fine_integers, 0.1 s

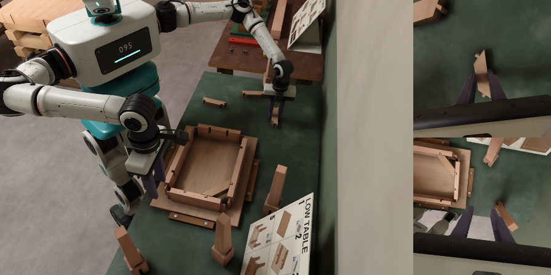R 556 -213 1092, 0 0 -100, 51 -86 0, 44. L 448 489 795, 0 0 -100, 81 58 0, 27. Base. Camera 989 -424 1765, -50 46 -73, 69 72 -3
55605,-21318,109200,-30318,-8219,66,4376,44802,48933,79506,14396,27907,-15,2725,0,0,0

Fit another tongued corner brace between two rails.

55605,-21319,109201,-30318,-8219,65,4376,44847,48831,80010,14517,27844,-15,25,3,-3,-3
